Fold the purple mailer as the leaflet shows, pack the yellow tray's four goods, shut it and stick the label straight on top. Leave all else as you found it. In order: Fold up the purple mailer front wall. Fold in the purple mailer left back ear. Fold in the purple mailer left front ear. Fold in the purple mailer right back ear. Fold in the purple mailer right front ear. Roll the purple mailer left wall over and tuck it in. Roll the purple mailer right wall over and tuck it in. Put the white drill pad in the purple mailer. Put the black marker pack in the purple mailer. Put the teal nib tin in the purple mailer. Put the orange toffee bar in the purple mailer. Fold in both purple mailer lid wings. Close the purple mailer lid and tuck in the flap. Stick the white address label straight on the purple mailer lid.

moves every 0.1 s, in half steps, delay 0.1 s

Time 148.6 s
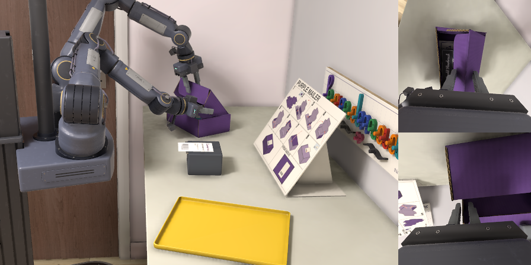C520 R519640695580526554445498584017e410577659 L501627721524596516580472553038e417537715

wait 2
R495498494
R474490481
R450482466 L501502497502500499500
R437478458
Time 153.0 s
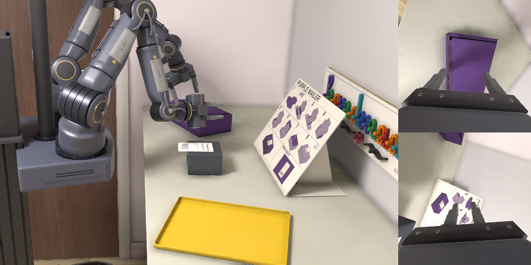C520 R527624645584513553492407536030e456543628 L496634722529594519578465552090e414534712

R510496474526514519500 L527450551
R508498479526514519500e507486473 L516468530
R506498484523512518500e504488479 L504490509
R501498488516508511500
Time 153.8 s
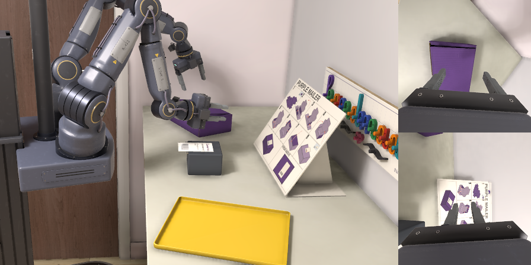C520 R530624639588517545515402508030e460538618 L501625733528594519578466552090e414536715

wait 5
L498498501
hold
hold
hold
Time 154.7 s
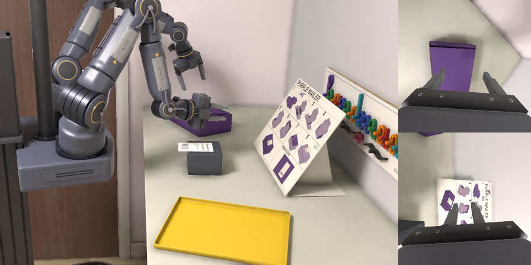C520 R530624639588517545515402508030e460538618 L501625733528594520578465552090e414536715

B498502496
B491510486
B482521470
R492496501 B475531456
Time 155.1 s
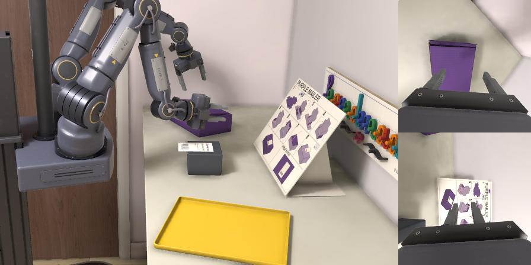C520 R529624637588518543516402508030e458538618 L502625732529594519579466551090e413536715

B469540445
B464545437
B462548433
B463548433
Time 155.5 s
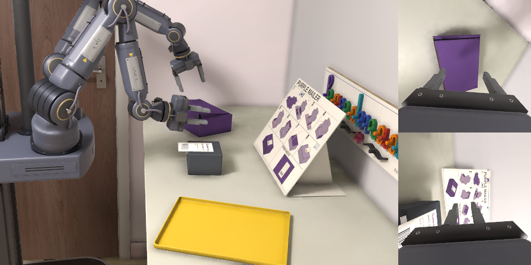C520 R511624626594517529516402505030e439538618 L500624723531594514586465538090e410536721

B465544437
B470537446
B476530458
B484519473
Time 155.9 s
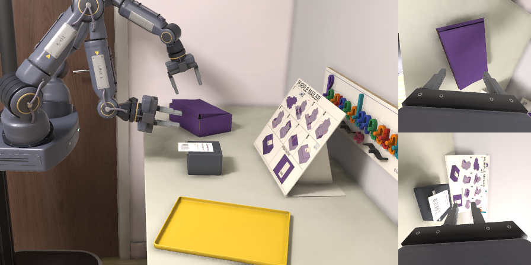C520 R489624616598517511517402502030e417538621 L496625713534594508592465521090e408536727

B493508488
hold
hold
hold
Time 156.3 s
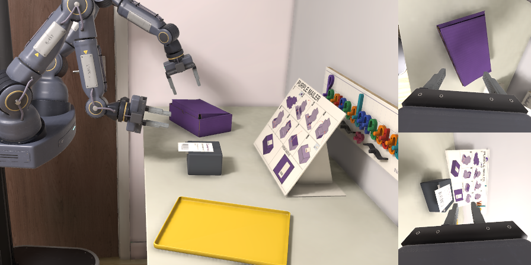C520 R483624613598517506517402501030e411538622 L495625711534594507592465516090e408536729

hold
hold
hold
hold
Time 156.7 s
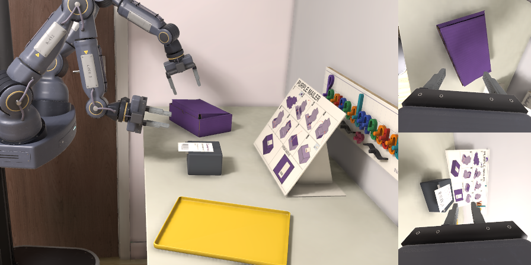C520 R483624613598517506517402501030e411538623 L495624711534594506592465516090e407536729

R499532498 L508498527500486500500
R499566498 L517498558500470500500
R501582497e571584527 L523500571500464500500
R505578498e563582522 L522498569500464500500
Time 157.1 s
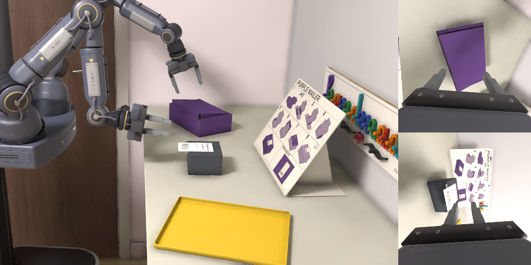C520 R484633613598517506517402501030e417544625 L498625719533594511589466529090e408537730

R523564498e547568512 L521496567500464500500
R541546499e532550503 L520498564500466500500
R544522500e517524499 L511498539500480500500
R535506500
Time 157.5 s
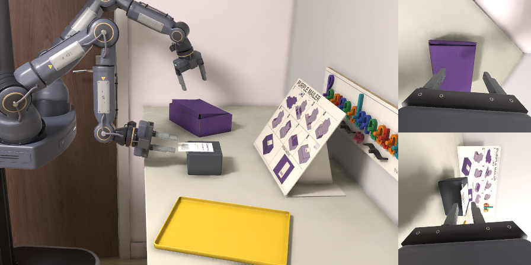C520 R490646613598517506517401501030e428559628 L502625733529594518579466550090e412540730

R518498501
hold
R499498498
R499498498500502500495
hold
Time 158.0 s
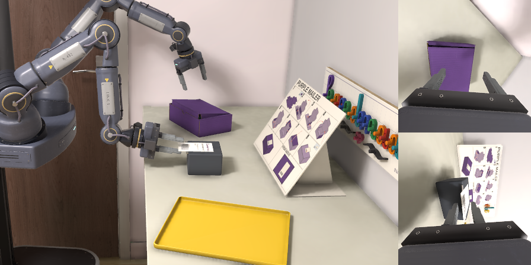C520 R494646613598517506517402501030e429560627 L502624733528594519579466551090e413540730

hold
R497498499500498500495
R497498499500498500495
R497498499500500500495
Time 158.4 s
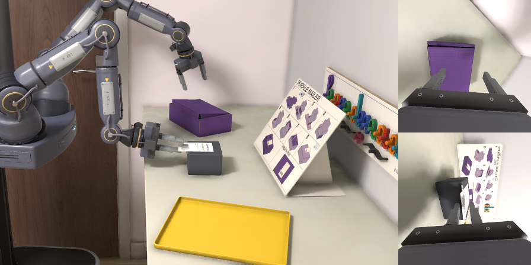C520 R494646613598517506517402501023e429560627 L502624733528594519579466551090e413540730

R497498499500502500495
R497498499502500499495
R497500499502500499495
R499500498500500500496
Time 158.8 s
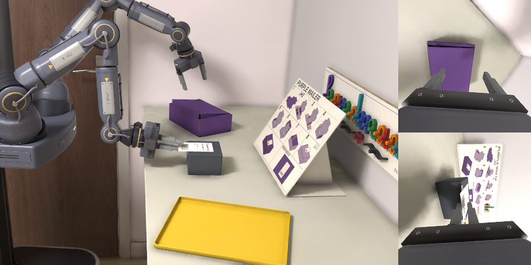C520 R494646614598517506517402501013e429560627 L502624733528594519579466551090e413540730

R499498498500500500497
R497498499500500500497
hold
hold
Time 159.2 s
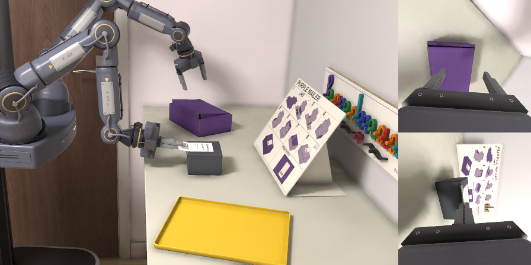C520 R494646613598517506517401501000e429559627 L502624733528594519579466551090e413540730

hold
hold
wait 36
R479462498
R465424505e447424495
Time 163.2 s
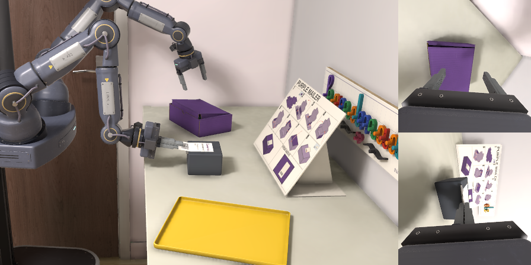C520 R494645613598517506517401501000e429560627 L503625733528594519579466551090e413540730

R467418530e434422510
R496438559e440446522
R522468582500494500500e461476531
R535490594500488500500e484502533
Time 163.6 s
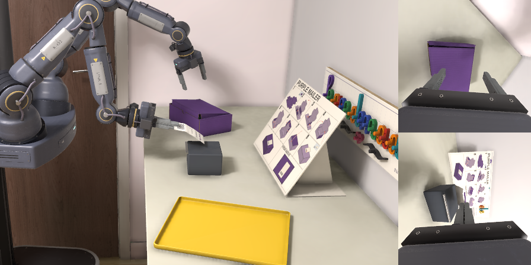C520 R491630622598517506517402501000e417545628 L502624733529594519579466551090e413540730

R539500597500484500500e497512532
R539500601500482500500e500516529
R537500597500482500500e502518525
R537500597500482500500e504520524
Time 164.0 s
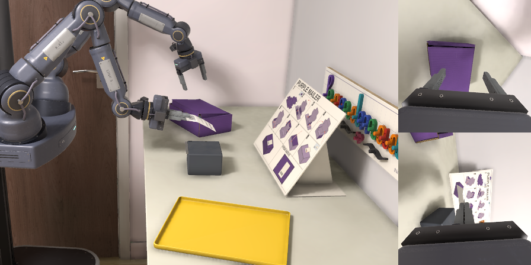C520 R499630644597518518517402503000e414546635 L502625733528594519579466551090e413540730

R538498599500482500500e506522524
R537498597500482500500e508524523
R538500599500480500500e512530521
R536500596502482499500e514532518
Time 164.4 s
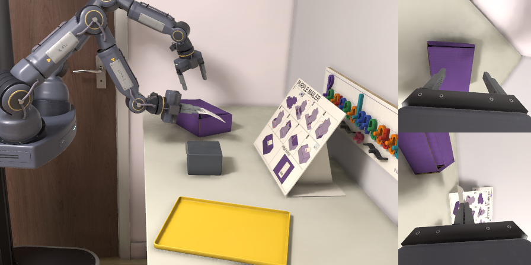C520 R508630666594518530517402506000e415551641 L502624733529594519579466551090e413540730

R534500596502482499500e514534518
R529500599500482500500e513534520
R505504599500482500500e506530524
R482506602500482500500e498526529
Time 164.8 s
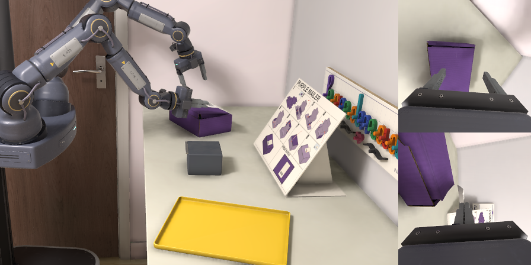C520 R515631688589517543516402507000e417558645 L502624733529594519579466551090e413540730

R459510595500482500500e488520532
R449510586500484500500e483514532
R456508563500490500500e483512530
R470504540
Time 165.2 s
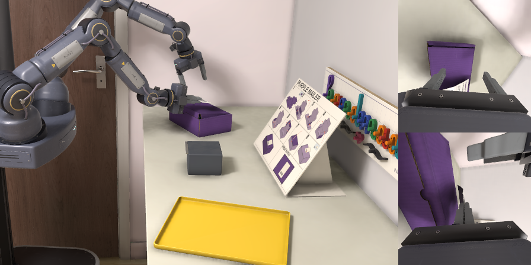C520 R508633706583518552515402509000e415562652 L502625733528594519579466551090e413540730

R482502519
R493498508
hold
hold
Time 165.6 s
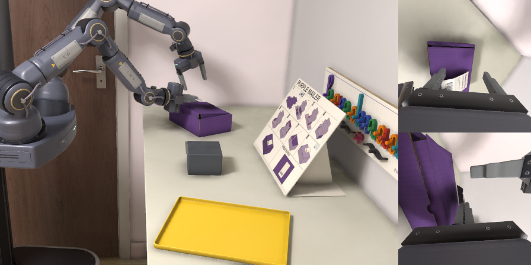C520 R504634712583518554515402510000e412563656 L502625733528594519579466551090e413540730

hold
R499510498 L522508486500500500460
R499522498 L547516472500500500460
R495532494 L557522466500500500460
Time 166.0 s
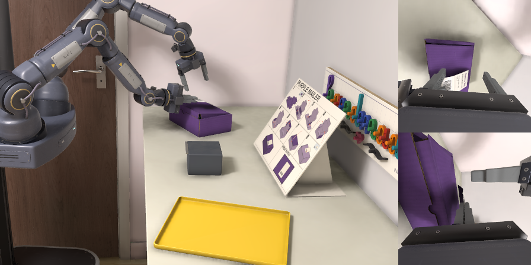C520 R504634712583517554515402510000e413563656 L504625733529594519579466551090e415541729

R489534490 L554520469501500497460
R488530492 L552526468501500497460
R490530493 L546532471500500500460
R494516496 L531546482500500500460
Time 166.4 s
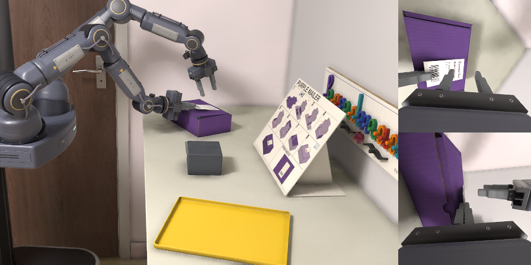C520 R503642711583517554515402510000e414567657 L518632725529594519579466551050e426550724

L514556492500500500460
L503548497502500499469
L499534498
L498528496499500498500
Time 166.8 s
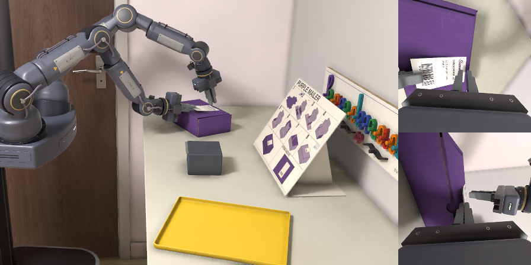C520 R503643711583517554514401509000e415569657 L521641724528594519579466551009e432558722

R497504497500500500510 L497524499
R497500497 L497512499
R497498497
R497496497
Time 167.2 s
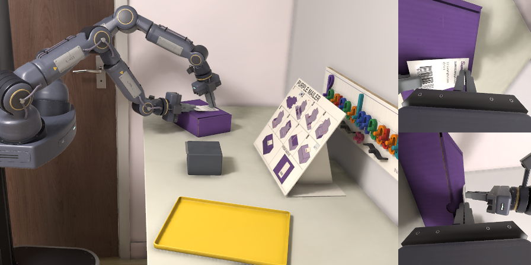C520 R503643711583517554514401509000e415569657 L521645723529594518579465551003e433559722

R497492497
hold
R492494493
R476496467e492478493
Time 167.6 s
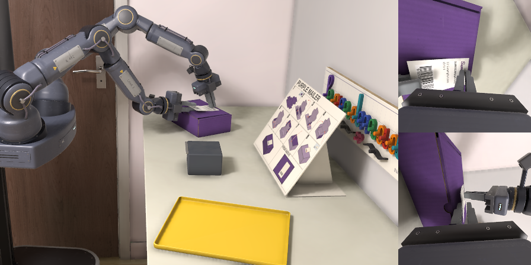C520 R503642711583517554514401509010e415568657 L521645723529594518579466551003e433559722

R465490437e492462482
R495484419e510466465
R534480415500500500540e530478449 L497508499
R553480413500500500540e537486442 L494498496
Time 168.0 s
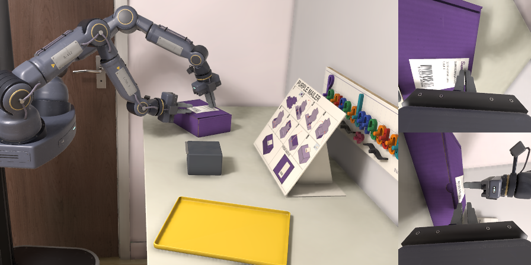C520 R499640700583517554514401509010e415562653 L521645723529594518579465551003e433559722

R555480412500500500535e538488437 L485486491
R551478414e534490439 L463488477
R551482409e532492440 L448494466
R551476414e528496441 L462510473
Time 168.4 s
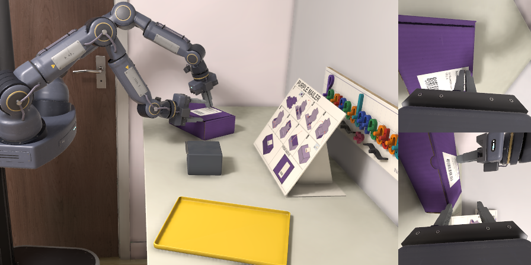C520 R512636679583517554515402509059e422559640 L517644720529594519579466551003e430556722

R549476419e525496443 L484518489
R531486451
R512494482
L492500497
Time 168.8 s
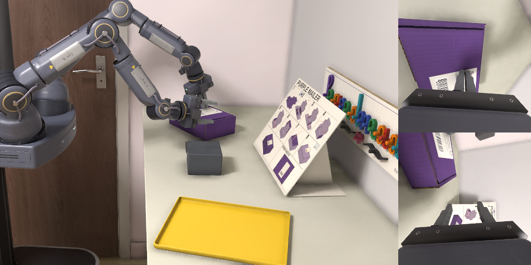C520 R521632666583517554515402510059e427558629 L514645718530594519579465551003e428552721

L483490492
R497496499 L463490477
L450496466
L463510475
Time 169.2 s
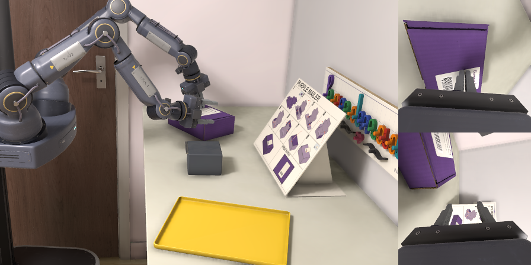C520 R521632666583517554515402509059e427558629 L508644715529594518579466551003e426549720

L487518490
L497516499
L497516499
hold
hold
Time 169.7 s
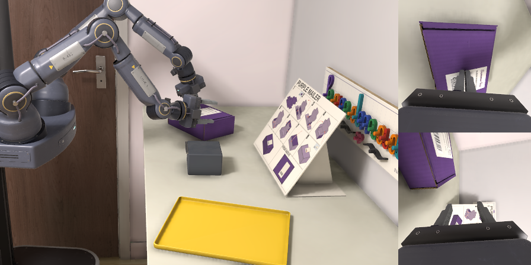C520 R521632666583517554514402509059e427558629 L506645713530594519579465551002e425547719

hold
L495472502
L493430510501500502540
L488404532500500500540
L478410554500500500540
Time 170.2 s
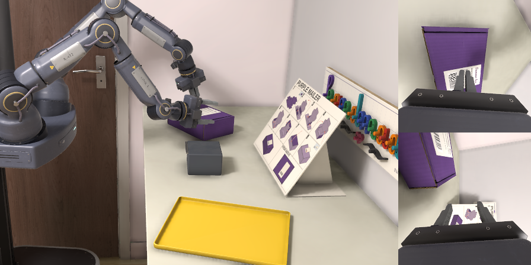C520 R521633666583517554515402509059e427558629 L505639714529594519579466551003e422544720

L476422568500500500540
L475430571500500500540
L475432571500500500540
L476438563500500500537
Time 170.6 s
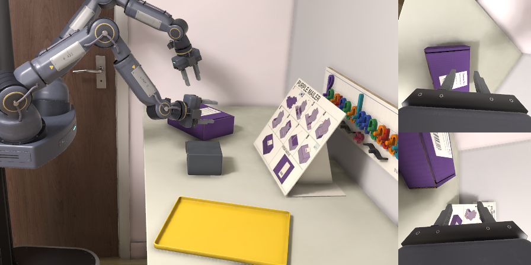C520 R521632666583517554515402510059e427558629 L500619729529594519579466551043e411537727

L483458540
L492482517
L497494503
hold
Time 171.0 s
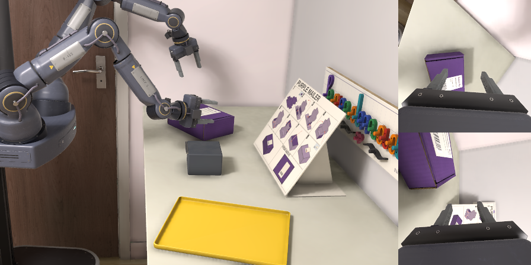C520 R521632666583517554515402510059e427558629 L497612737529594518579466551080e405534731

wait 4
L498498496
hold
hold
hold
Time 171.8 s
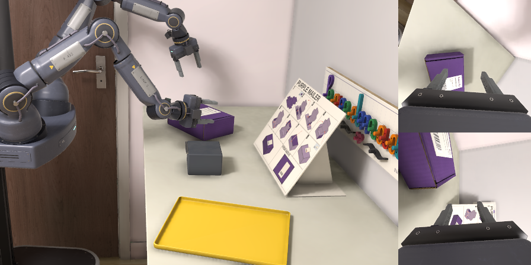C520 R521632666583517554515402510059e427558629 L497612737529594519579466551080e405534731

L525518473
L552538450503500501500
L565546440
L563544441
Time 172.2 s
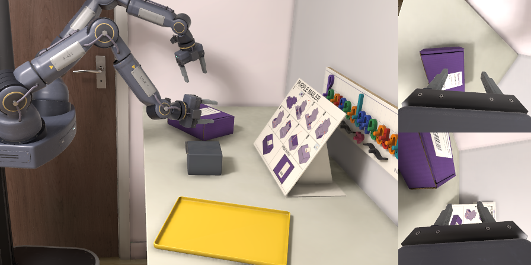C520 R521632666583517554515402510059e427558629 L505618730528594519579466551080e411538728

L563544439500498500500
L560546443503498501500
L550558451
L536566464
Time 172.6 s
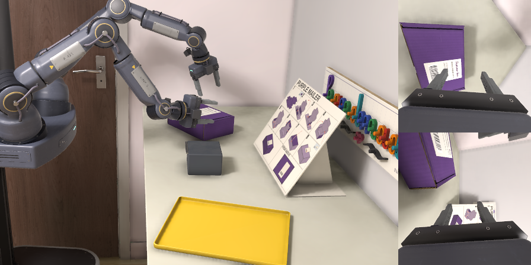C520 R521632666583517554515402509059e427558629 L519628718527594521579466551080e427550719

L518562481502500499500
L504548494
L498534501
L498528501500500500500
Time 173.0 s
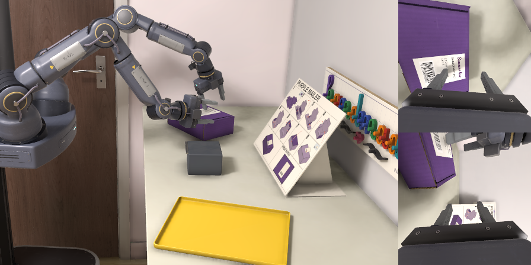C520 R521632666583517554515402509059e427558629 L523641715527594522579466551080e433558715

L497516499
L497512499
L493500494
L486490489
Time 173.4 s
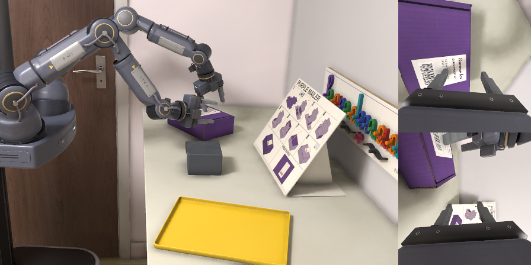C520 R521632666583517554514402509059e427558629 L522642715526594521579466551079e434559715

L467490475
L453496464
L464508472
L484518489
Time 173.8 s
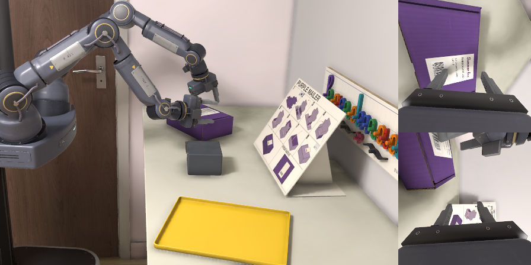C520 R521632666583517554514402509059e427558629 L516641709527594522579466551080e431554714

L497518497
L497518499
hold
hold
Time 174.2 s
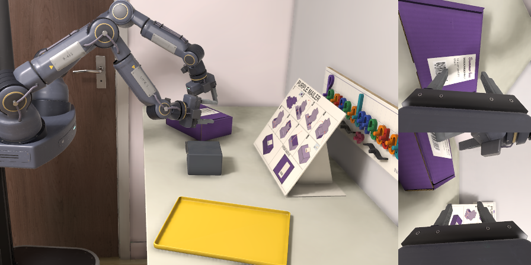C520 R521632666583517554514402509059e427558629 L515642709527594521579466551079e430553713

hold
L494474501e493494508
L489434505e479476512
L478410519
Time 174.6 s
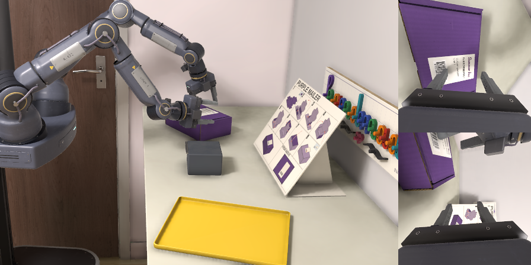C520 R521633666583517554515402509059e427558629 L515640709526594521579467551080e430553714

L459414531
L446422542
L444432542
L456450533
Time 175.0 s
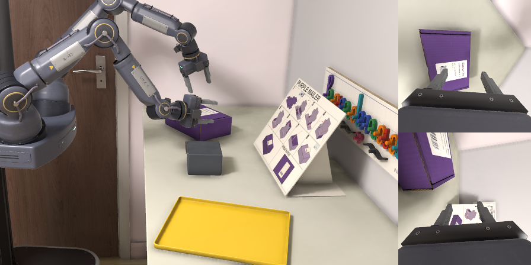C520 R521632666583517554514402509059e427558629 L506621716527594522579466551080e419542719

L469466525
L483482512
L493492503
hold
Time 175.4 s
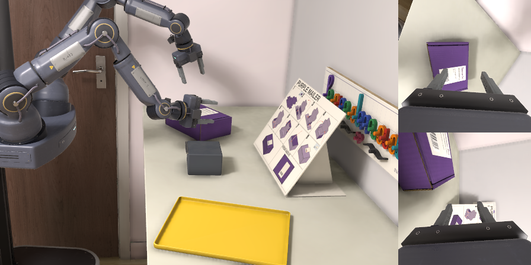C520 R521632666583517554515402509059e427558629 L501615721527594522579466551080e411536723

hold
hold
hold
hold
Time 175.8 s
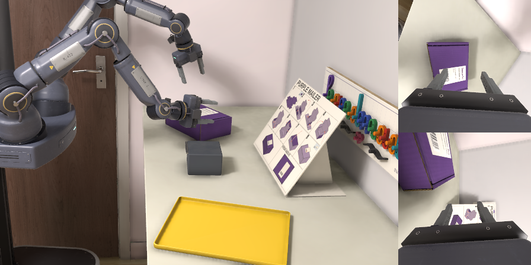C520 R521632666583517554515402509059e427558629 L501615721527594522579466551080e411536723

hold
hold
hold
hold
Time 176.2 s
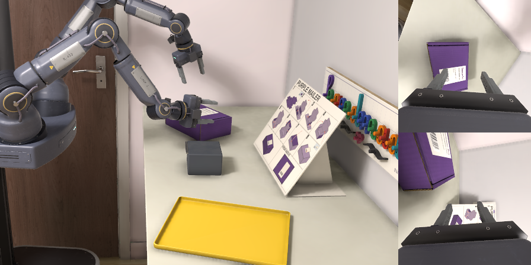C520 R521632666583517554515402509059e427558629 L501615721527594522579466551080e411536723

done
